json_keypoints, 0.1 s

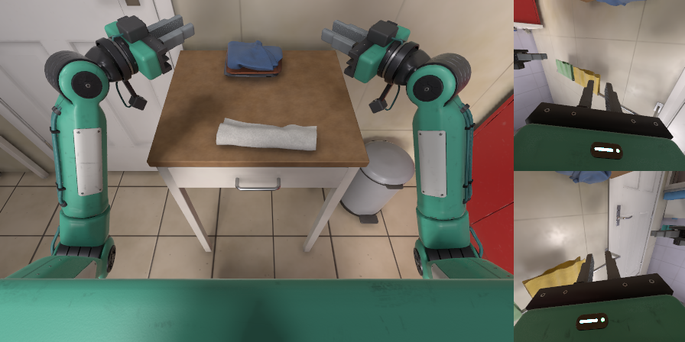R 622 -148 1034, 74 67 -1, -67 73 -14, 22. L 621 143 1044, 74 -67 2, 66 73 15, 22. Base. Head 0 56. Camera 125 0 1289, 56 0 -83, 0 -100 0
{"right": {"points": [533.1, -229.0, 1035.1, 636.1, -164.0, 1037.2, 608.0, -133.0, 1031.3]}, "left": {"points": [532.5, 223.9, 1042.1, 635.2, 158.7, 1047.1, 607.4, 127.9, 1041.0]}, "base": [0.0, 0.0, 0.000], "head": [0.001, 0.977]}

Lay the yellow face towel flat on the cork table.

{"right": {"points": [533.3, -229.1, 1041.2, 636.3, -164.1, 1043.2, 608.2, -133.1, 1037.3]}, "left": {"points": [532.5, 223.8, 1048.1, 635.4, 158.6, 1053.2, 607.6, 127.8, 1046.9]}, "base": [-0.1, 0.0, 0.000], "head": [0.001, 0.976]}
